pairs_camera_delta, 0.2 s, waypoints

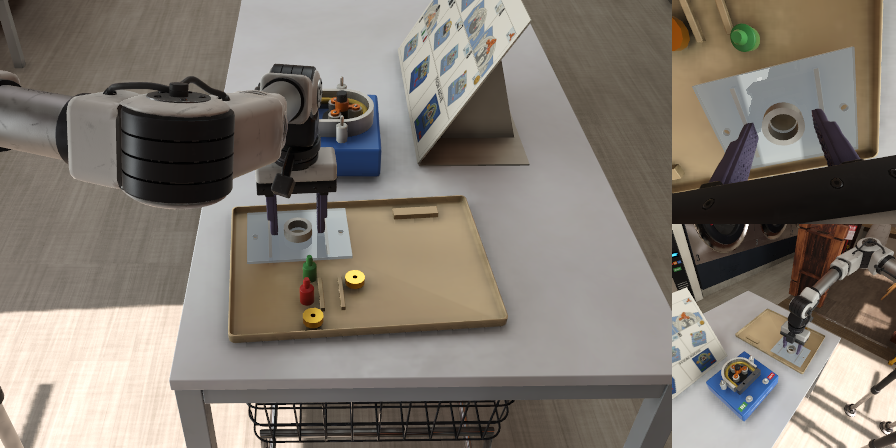R -57 0 1115, -1 77 64, -100 5 -7, 58. Base. Camera 750, 0 -77 -64

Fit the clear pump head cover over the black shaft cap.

position x=+0 y=+3 z=+2 rotation rx=+0.0 ry=+0.0 rz=-0.1 | base forward=+0 left=+0 turn_left=+0.0
